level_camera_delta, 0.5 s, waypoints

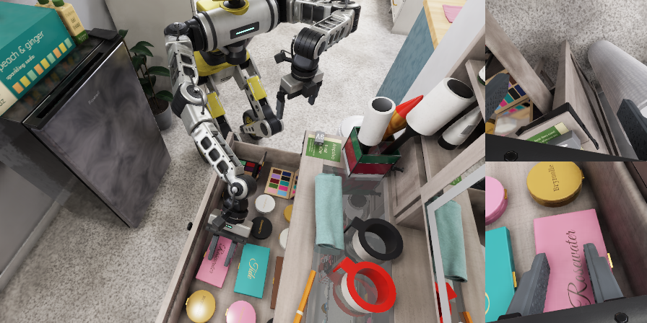R -70 730 184, -31 69 -66, -94 -10 33, 36. L 157 571 589, 0 100 0, 86 0 50, 110. Camera 1397, -1 83 56, 100 1 0

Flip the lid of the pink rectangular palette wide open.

R506498499501500500501 L500500500500500500500
